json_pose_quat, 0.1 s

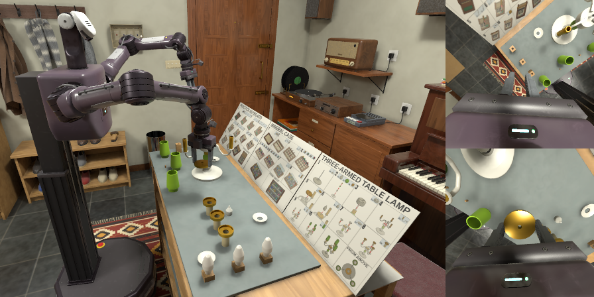R 534 -170 186, 0 -1 -100, 82 -57 0, 64. L 529 362 370, 17 -11 -98, -53 -85 0, 23. Base. Camera 450 -1202 714, 15 90 -41, 99 -16 1
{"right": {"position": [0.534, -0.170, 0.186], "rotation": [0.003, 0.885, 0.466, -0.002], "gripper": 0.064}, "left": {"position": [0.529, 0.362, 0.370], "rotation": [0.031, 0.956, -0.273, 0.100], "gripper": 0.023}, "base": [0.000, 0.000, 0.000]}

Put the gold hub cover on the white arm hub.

{"right": {"position": [0.545, -0.122, 0.203], "rotation": [0.002, 0.885, 0.466, -0.001], "gripper": 0.055}}
